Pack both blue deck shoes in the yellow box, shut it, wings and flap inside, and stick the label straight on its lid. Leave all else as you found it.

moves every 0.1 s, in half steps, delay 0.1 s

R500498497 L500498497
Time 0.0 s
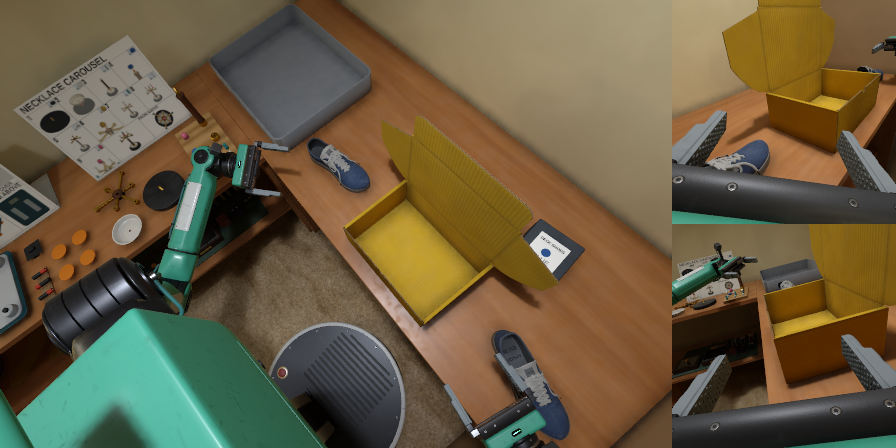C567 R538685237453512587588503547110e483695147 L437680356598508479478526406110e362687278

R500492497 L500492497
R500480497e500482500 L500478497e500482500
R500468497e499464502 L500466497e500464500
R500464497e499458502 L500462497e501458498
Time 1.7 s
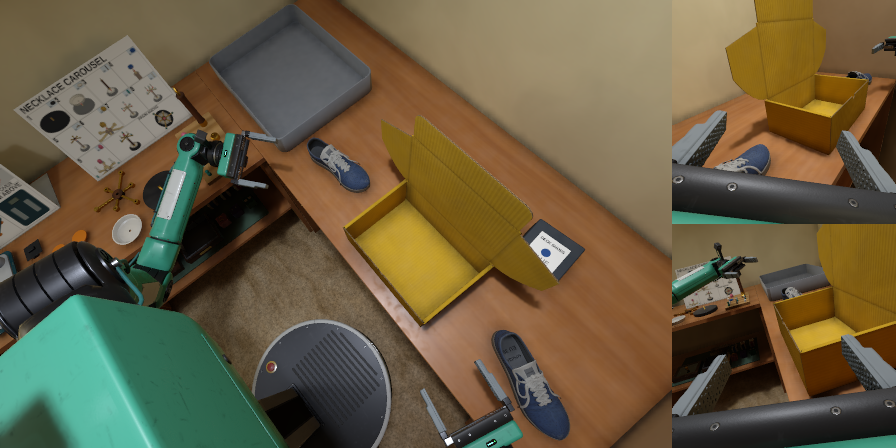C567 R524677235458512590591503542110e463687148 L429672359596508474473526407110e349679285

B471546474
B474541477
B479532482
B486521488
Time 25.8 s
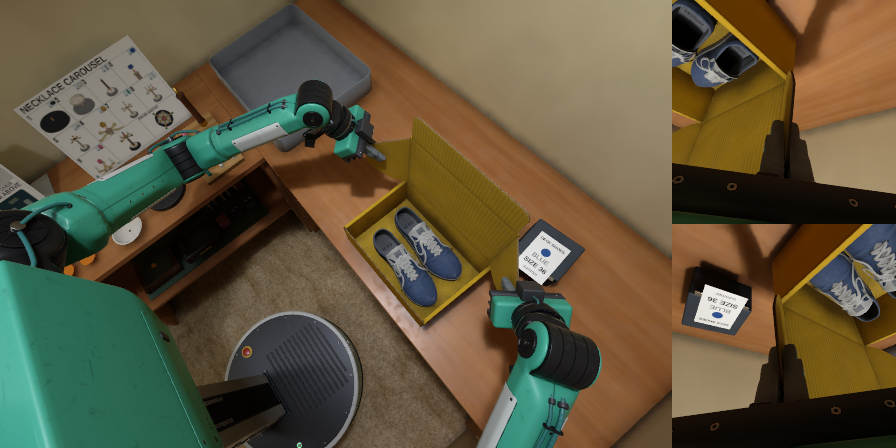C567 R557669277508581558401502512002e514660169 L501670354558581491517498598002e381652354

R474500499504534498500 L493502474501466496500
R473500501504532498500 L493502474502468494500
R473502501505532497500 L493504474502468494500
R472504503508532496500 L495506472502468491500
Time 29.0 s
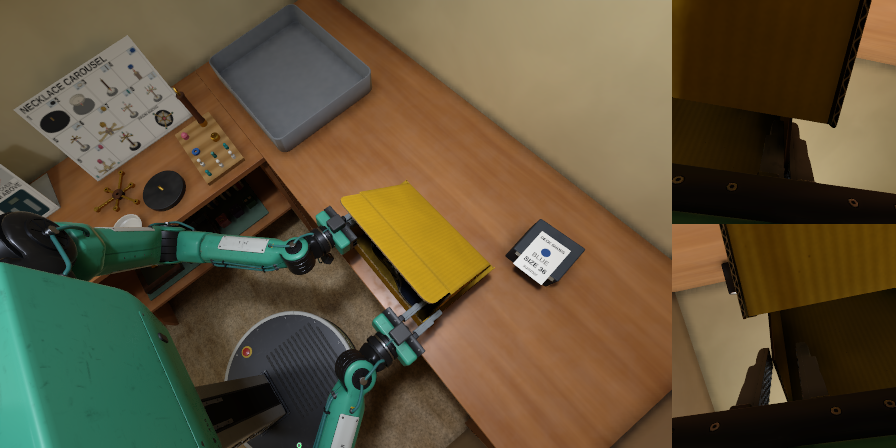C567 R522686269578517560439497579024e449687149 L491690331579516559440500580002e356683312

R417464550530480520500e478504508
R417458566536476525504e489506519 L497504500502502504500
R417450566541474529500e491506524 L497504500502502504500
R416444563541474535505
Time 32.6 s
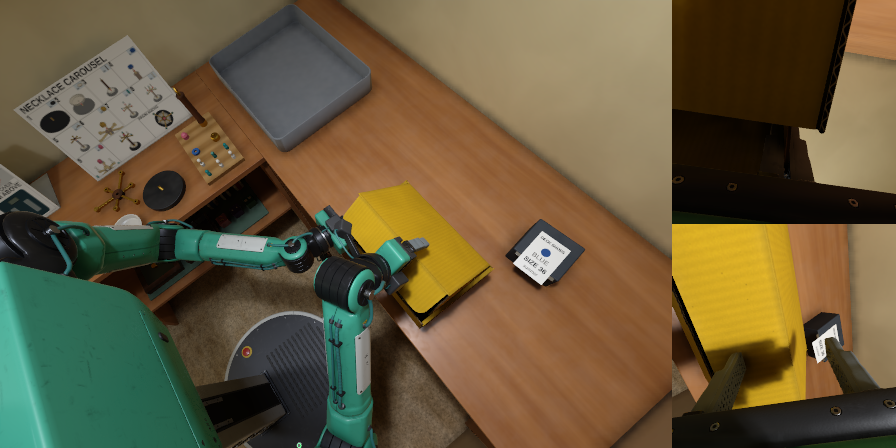C567 R512663290550579536564438546080e476682201 L491691332581515557442498582002e355683313

R509514505497500503500
hold
hold
hold
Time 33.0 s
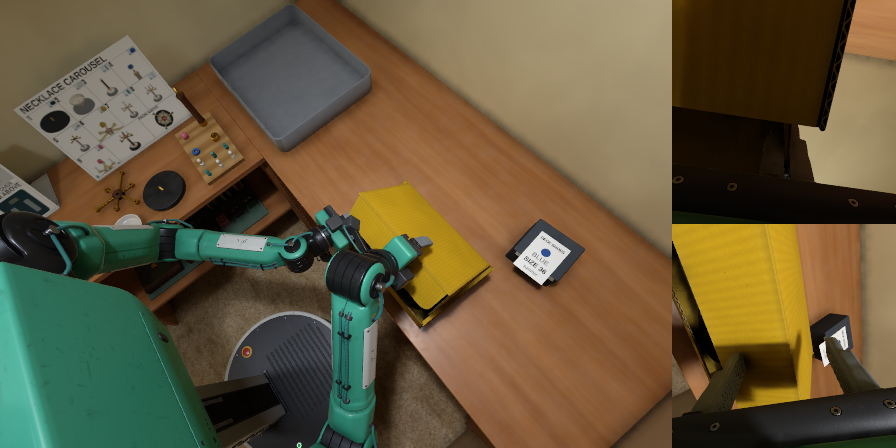C567 R514666291547581535566442547080e476681203 L491690332581515557442498582002e355683313

hold
hold
L497502500
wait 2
R500512500
R500522500504500495477e498506477
R510526506506500490500
R523524514510500485462
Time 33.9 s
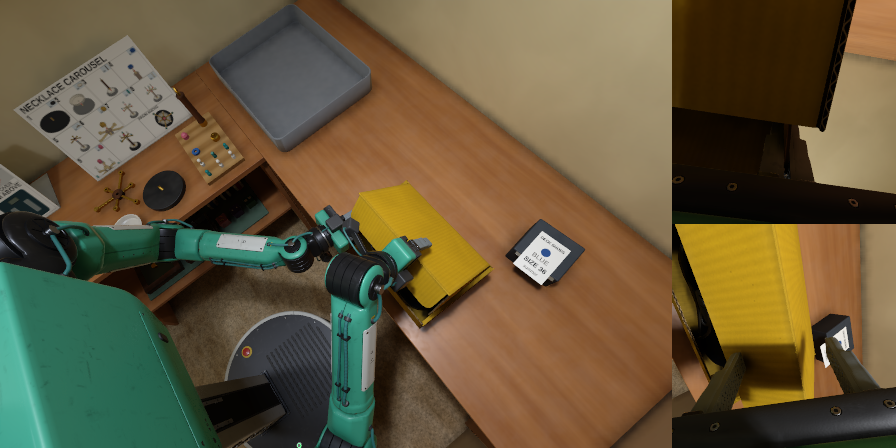C567 R514668292549580536565440546080e475682201 L491691332581515557442498582002e355683313

R532516521513500482500
R530506523513500482460 L497502500499500504522
R514502509508500491500
R489504491500500503500 L494500495
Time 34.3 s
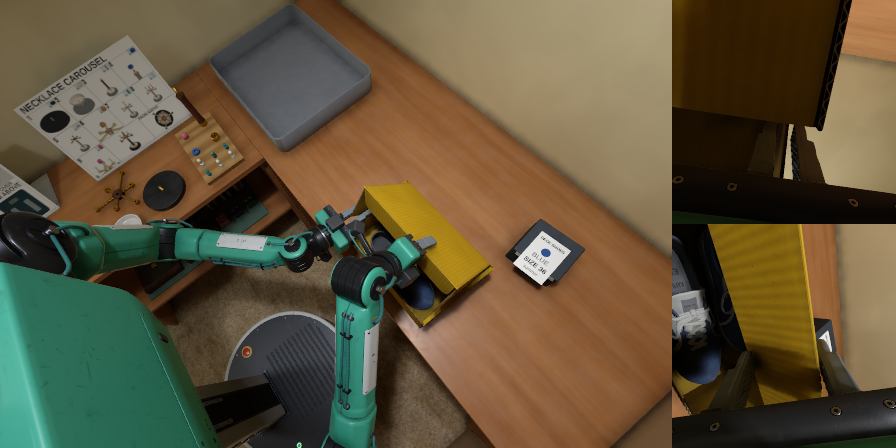C567 R520671296557571541558430541049e476683197 L490691332580516557442497582024e355683314

R478506482495500506490e495504493 L472494477
R473508480496500505503e492504491 L445490457
R468518476498500506500e484508482 L430490450
R466530475499500504513e479512475 L433490455500502503496
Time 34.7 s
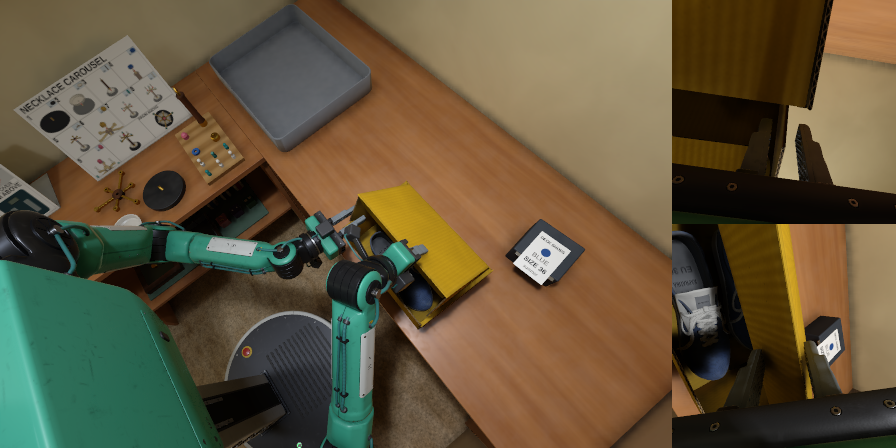C567 R515674293554574539560433543045e474684195 L483690326580517557442497582024e349682312

R474538481499500502500e479512469 L454494474498510512500
R480544486e480510471 L473496495496518520493
R486546488499500502503e482508472 L482494509496524523500
R491544492499500502504e485508474 L487492513496526523496
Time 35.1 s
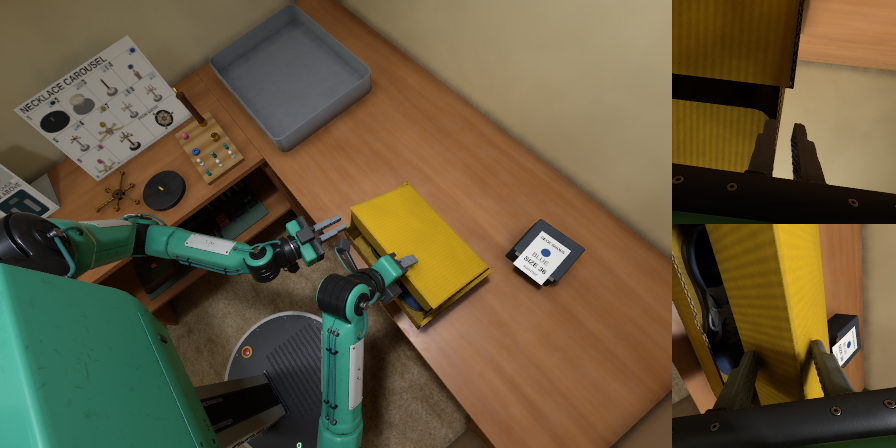C567 R510682289553575539561434544056e469686188 L473689322583527549451493587016e339677317

R491536492e488506480 L490488512496526523500
R488530490497500503500 L493486512498526524497
R480518483494500508500 L497486513498528524500
R474508478494500510517 L498486514496528523500
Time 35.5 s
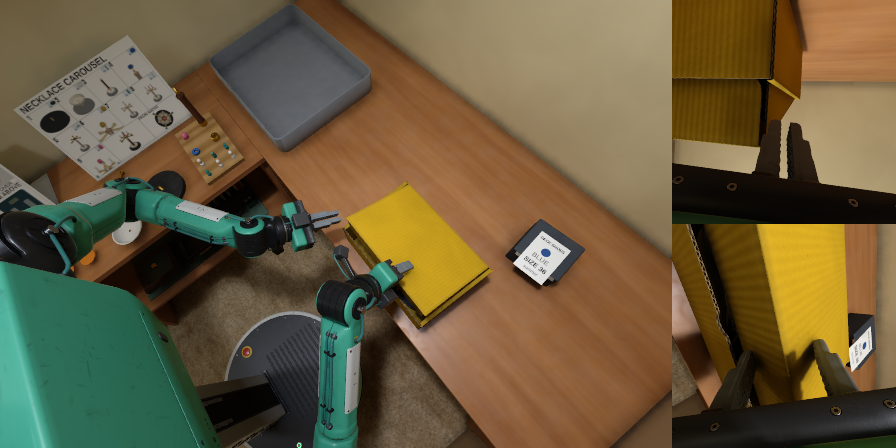C567 R507689287552577537563436545058e466688184 L471687326585543531471488595008e337664337

R471512478496500507500 L500484513495528522500
R475518480 L501484511496530520493
R486514486 L504486511496530520500
R495506493 L507486511496530520500
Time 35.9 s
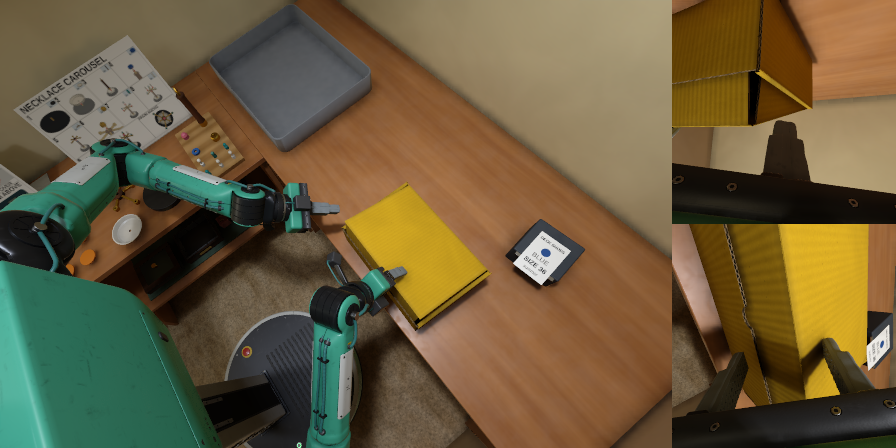C567 R502692283549580535565440546075e462689181 L471684329581557512494488599000e340648354

L509486510495530519500
L511486512493530518500
L511486509494532516500
L512486507494532516500
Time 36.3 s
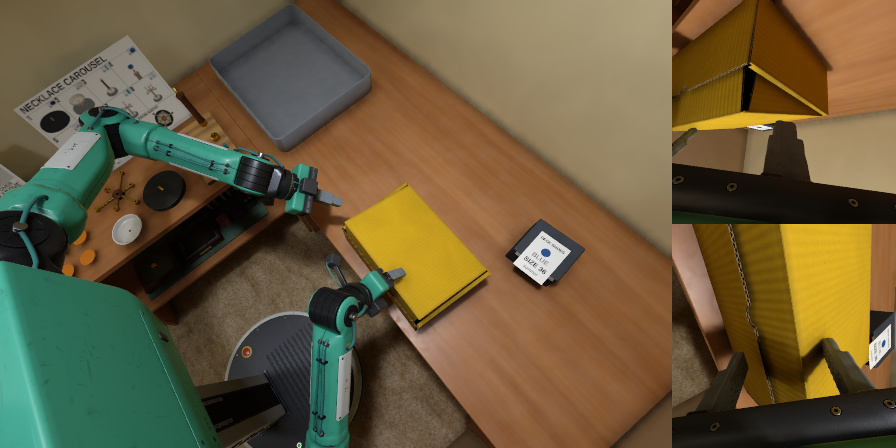C567 R502693283549580535565440546075e462689181 L474681332573568492518492598000e346633364

L515488507494530516500
L517490501494530513500
L510492498496520507500
hold
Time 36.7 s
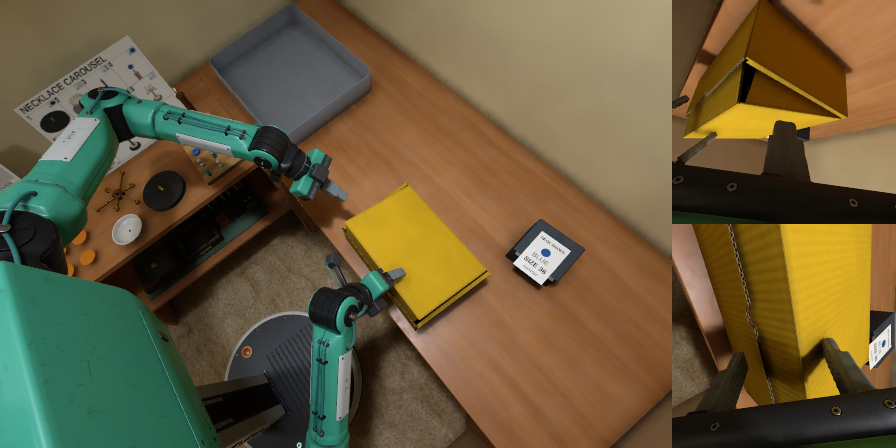C567 R502693283549580535565440546075e462689181 L477679334562574474540499592000e353624369

hold
hold
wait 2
L501498496
hold
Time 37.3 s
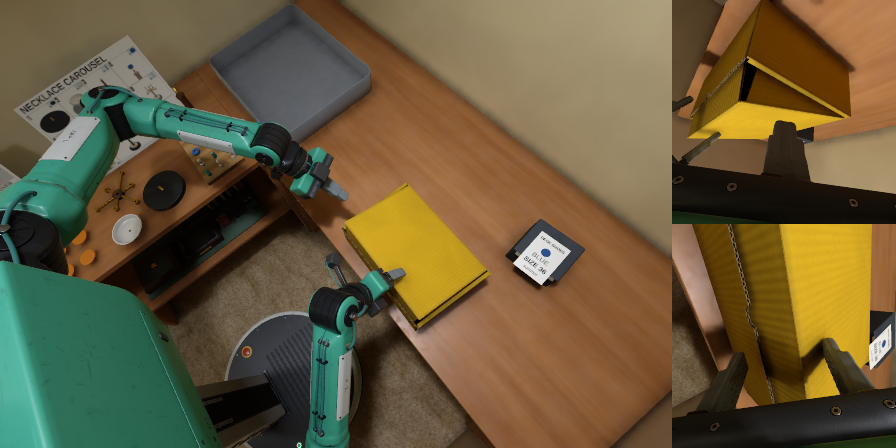C567 R502693283549580535565440546075e462689181 L477679334561574473541500591000e354624370

L501496496
hold
hold
hold
R492514494504502495500e497500485
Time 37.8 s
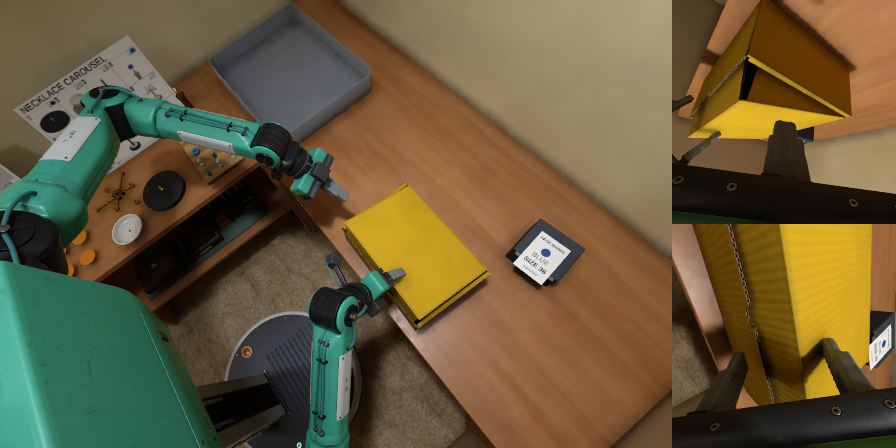C567 R502693283549580535565440546075e462689181 L477679333561574473541500591000e354624370

R485530490506504490500e486504470
R485536490507504488500e481504466
R490534494509502489500 L498498496
R495530496508502491500
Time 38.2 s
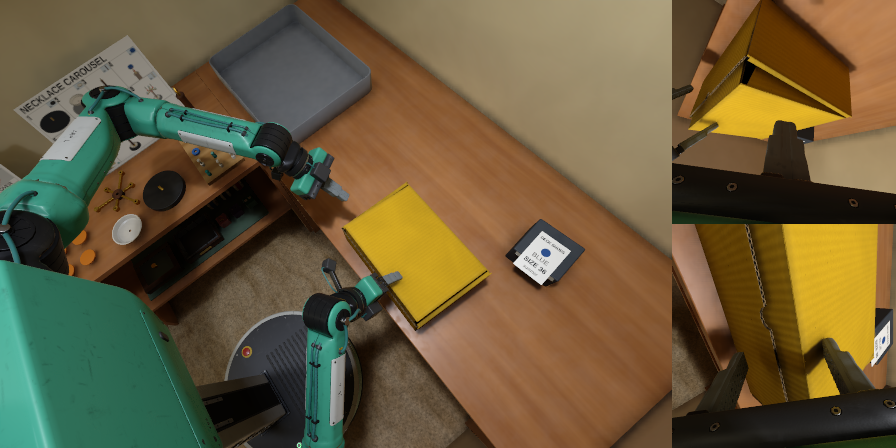C567 R500698282554575537562434542075e459689175 L477679333561574473541500591000e354624370

R500528497506502492500
R500524497504500495500
R500516497503500497500
R500508497
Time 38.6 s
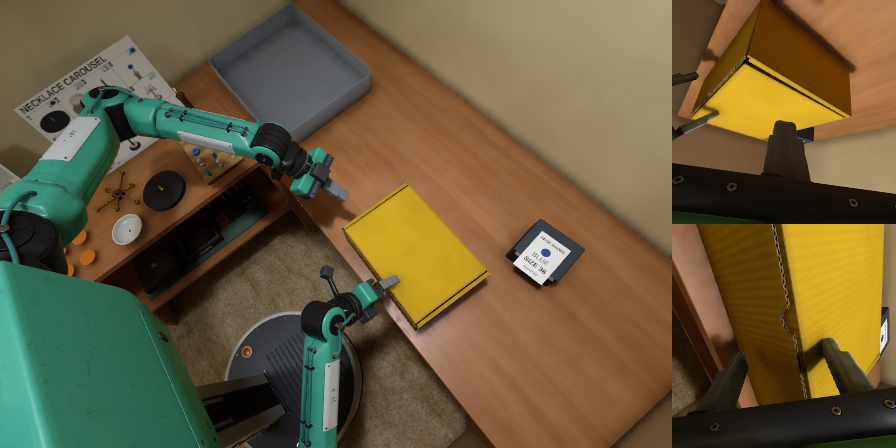C567 R499704282559570540558429539075e456690171 L477679333561574473541500591000e354624370

hold
hold
R491468490e506500499
R488434480500500500493e509498502
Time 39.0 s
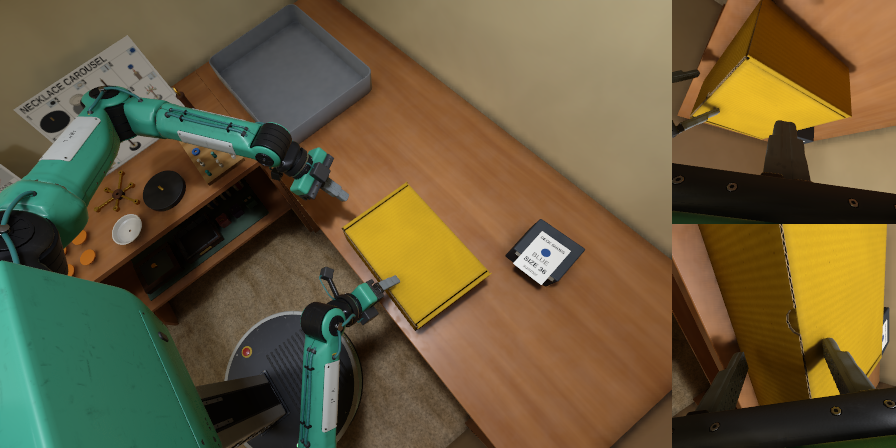C567 R499705282560569540558428538075e456690170 L477679333561574473541500591000e354624370

R512418476e519498508
R543418476500500500495e537494512
R572432479501498498500e555490506
R589450483504496495494e561486496
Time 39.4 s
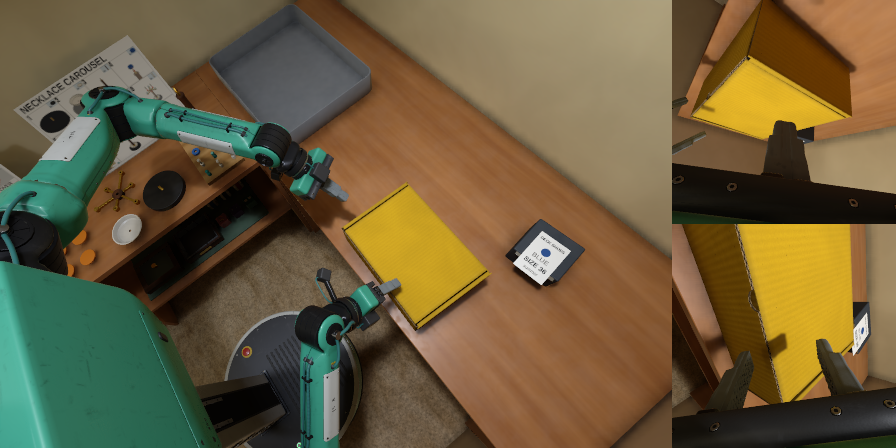C567 R502689278560569541558428538063e460689171 L477679333561574473541500591000e354624370

R601468488508494491500e562482479
R606478492513492485495e562478463
R603488495514490483500e557476456
R603496498514488483494e550476459
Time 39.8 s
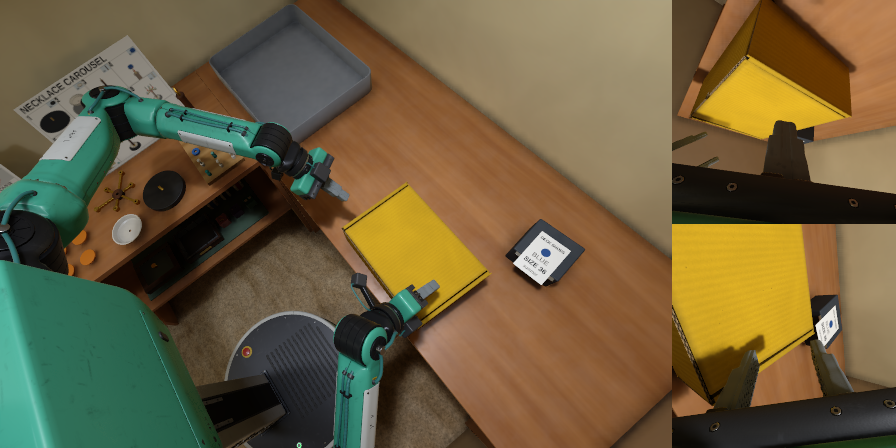C567 R524682275562563547551422537052e474685166 L477679333561574473541500591000e354624370

R605504502515488482500e546476463
R602512502515488482500e543476471
R600522505514490483500e538478480
R599530507513492485500e536482494
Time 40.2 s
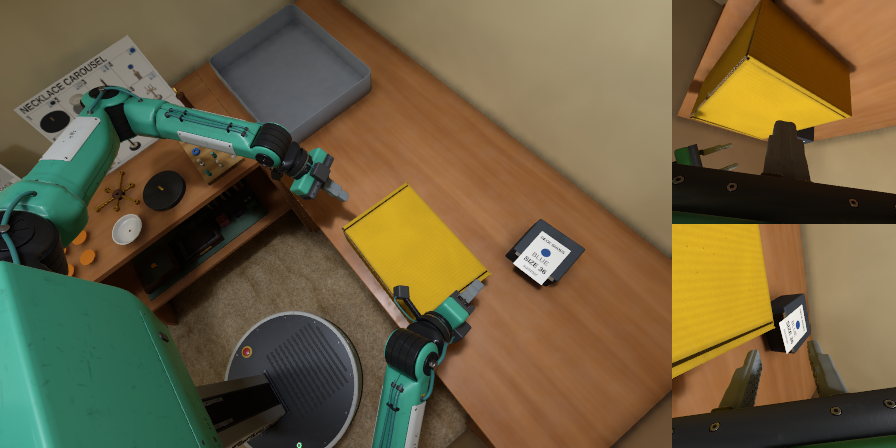C567 R547683276565549558537413532046e484680158 L477679333561574473541500591000e354624370

R593540510508494491500
R585550514
R574564520
R559572523
